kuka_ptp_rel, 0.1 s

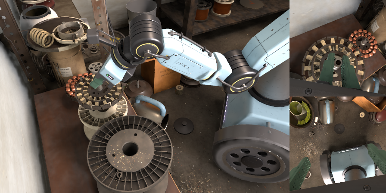R joints 88 6 -78 87 -93 102 -99, 420 39 325, 0 0 -100, 0 -100 0, 110. L joints 30 9 30 97 10 -90 155, 547 460 215, 65 5 -76, 7 -100 0, 14. Torso joints 21. Camera 274 833 632, 23 -64 -73, -94 -34 0

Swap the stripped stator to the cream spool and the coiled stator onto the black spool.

L: PTP_REL {A1 -0.82, A2 -0.47, A3 0.24, A4 -0.60, A5 0.03, A6 1.50, A7 -0.40}
L: GRIP(0.0)
